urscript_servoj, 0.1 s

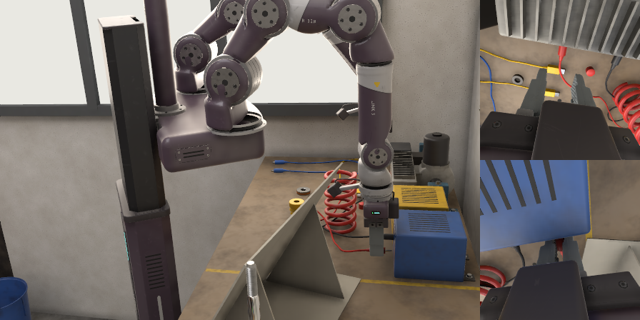R joints 34 34 49 95 -13 0 9, 312 -358 835, 3 -2 -100, -50 -87 0, 13. L joints -25 50 27 65 0 38 -5, 495 -18 898, 0 0 -100, -51 -86 0, 38. Torso joints 789. Base. Camera -233 -1297 1450, 24 91 -35, 96 -28 -7
servoj([0.5927, 0.5926, 0.8559, 1.6614, -0.2216, -0.0017, 0.1530]) # right
rq_move(221) # right
servoj([-0.4426, 0.8776, 0.4680, 1.1347, 0.0001, 0.6561, -0.0876]) # left
rq_move(153) # left
set_torso([0.789])
set_base([0.000, 0.000, 0.0000])

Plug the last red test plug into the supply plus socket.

servoj([0.5921, 0.6852, 0.7024, 1.7433, -0.1899, 0.0066, 0.1224]) # right
rq_move(255) # right
servoj([-0.4407, 0.8859, 0.4157, 1.1964, 0.0012, 0.6434, -0.0904]) # left
set_base([0.000, 0.000, -0.0003])
